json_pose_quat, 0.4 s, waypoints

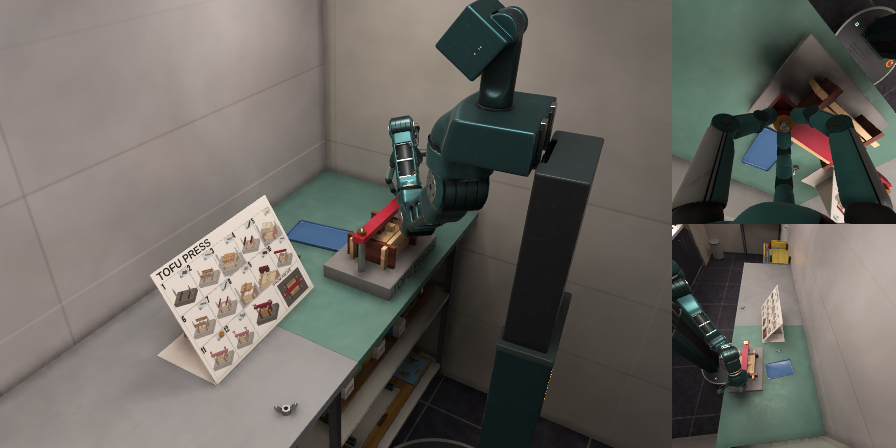R 354 -444 184, 0 0 -100, -11 99 0, 19, tips 0 -18 152, 15 9 151, -16 9 152. Base. Camera -171 987 1001, 40 -75 -53, -89 -47 -1
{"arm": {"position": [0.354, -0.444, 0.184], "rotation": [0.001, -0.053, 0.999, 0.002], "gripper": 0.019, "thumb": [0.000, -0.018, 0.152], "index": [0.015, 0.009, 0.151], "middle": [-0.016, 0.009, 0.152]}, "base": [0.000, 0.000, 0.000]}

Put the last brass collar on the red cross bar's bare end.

{"arm": {"position": [0.354, -0.444, 0.183], "gripper": 0.031, "thumb": [0.000, -0.027, 0.150], "index": [0.020, 0.012, 0.150], "middle": [-0.020, 0.011, 0.151]}}
